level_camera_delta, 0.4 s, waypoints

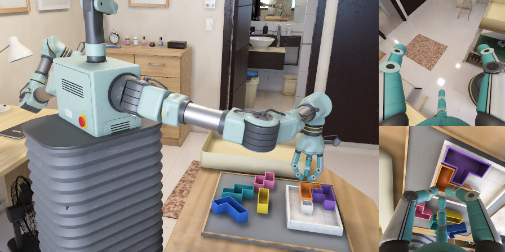R 395 564 1088, 0 100 0, -38 0 -92, 16, tips 0 -16 147, 13 8 146, -14 8 146. L -445 384 1798, 79 56 26, 51 -35 -79, 142, tips 0 82 147, 71 -41 147, -71 -41 147. Base. Camera 655, 1 34 94, 100 -2 0

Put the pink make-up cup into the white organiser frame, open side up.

R457502532500399500499t500500500i500500500m500500500 L500500500500500500500 B500500500
